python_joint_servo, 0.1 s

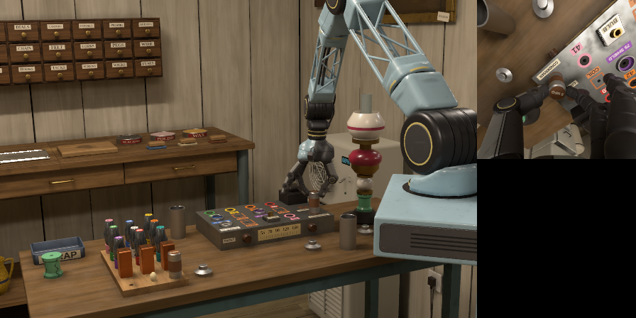R joints 48 44 -10 100 14 36 -65, 460 -565 137, 4 -1 -100, 100 -4 4, 26, tips 0 -24 175, 30 95 176, 0 25 178, -30 106 171. Torso joints 562. Base. Camera 45 1346 669, 33 -92 -21, -94 -33 -3
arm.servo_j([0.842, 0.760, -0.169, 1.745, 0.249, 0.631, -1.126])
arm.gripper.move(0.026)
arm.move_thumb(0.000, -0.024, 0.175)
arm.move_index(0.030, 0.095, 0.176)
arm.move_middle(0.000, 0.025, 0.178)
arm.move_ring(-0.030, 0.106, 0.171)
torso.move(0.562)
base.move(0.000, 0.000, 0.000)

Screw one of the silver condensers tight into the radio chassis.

arm.servo_j([0.740, 0.772, -0.295, 1.757, 0.366, 0.622, -0.747])
arm.gripper.move(0.012)
arm.move_thumb(0.000, 0.015, 0.155)
arm.move_middle(0.000, -0.037, 0.133)
arm.move_ring(-0.030, 0.108, 0.170)
